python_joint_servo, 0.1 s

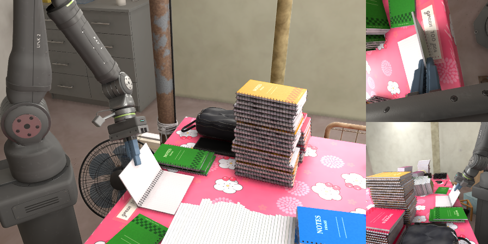R joints 3 20 135 -57 43 10, 266 -140 89, -6 -57 -82, -60 68 -43, 2. Camera 14 -957 679, 39 78 -48, 88 -46 -4
arm.servo_j([0.050, 0.346, 2.351, -0.987, 0.757, 0.169])
arm.gripper.move(0.002)

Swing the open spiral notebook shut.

arm.servo_j([0.224, 0.342, 2.219, -0.610, 0.783, -0.435])
arm.gripper.move(0.000)
